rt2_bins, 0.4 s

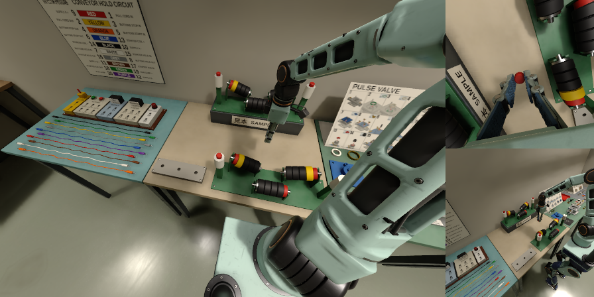R 459 46 159, 1 0 -100, -100 10 -1, 20. Base. Camera -8 150 657, 58 13 -80, 21 -98 0

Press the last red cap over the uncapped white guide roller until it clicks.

0 90 63 150 128 128 128 255 128 128 128
